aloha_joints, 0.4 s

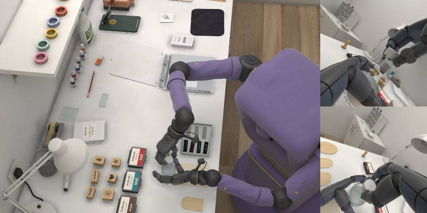R joints 119 30 -84 91 66 -83 62, 679 -138 168, 1 0 -100, 100 -3 1, 24, tips 26 18 106, 26 58 107, 7 58 107. L joints 65 -1 -52 76 12 -22 110, 685 -153 89, 14 -99 -9, -99 -14 -1, 83, tips 18 16 102, 26 -92 107, 7 -92 107. Torso joints 134. Camera 1205 649 1729, -33 -51 -79, -80 59 -5
[1.127, -0.021, -0.908, 1.333, 0.202, -0.383, 1.923, 1.00, 0.018, 0.016, 0.102, 0.026, -0.092, 0.107, 0.007, -0.092, 0.107, 2.072, 0.531, -1.474, 1.589, 1.155, -1.448, 1.090, 0.29, 0.026, 0.018, 0.106, 0.026, 0.058, 0.107, 0.007, 0.058, 0.107, 0.134]

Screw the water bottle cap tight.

[1.117, 0.055, -0.908, 1.426, 0.241, -0.409, 1.921, 1.00, 0.018, 0.013, 0.104, 0.026, -0.092, 0.107, 0.007, -0.092, 0.106, 2.118, 0.526, -1.453, 1.537, 1.201, -1.475, 1.035, 0.11, 0.027, 0.049, 0.095, 0.026, 0.037, 0.097, 0.007, 0.046, 0.102, 0.134]
